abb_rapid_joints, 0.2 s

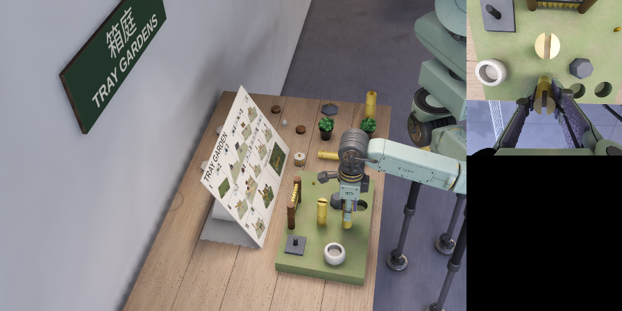R joints -84 106 68 115 66 103 -3, 592 158 964, 0 0 -100, -54 -84 0, 26. Torso joints 590. Base. Camera 1095 949 2091, -18 -70 -69, -94 33 -10
MoveAbsJ [-84.2,105.6,68.0,114.7,65.9,102.6,-3.3], vmax, fine, tool0;
g_MoveTo 25.9;
Set_torso [590.2];
Set_base [0.0,0.0,0.0];

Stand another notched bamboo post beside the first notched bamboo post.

MoveAbsJ [-84.4,105.2,68.4,115.1,66.3,102.3,-3.3], vmax, fine, tool0;
g_MoveTo 0.4;
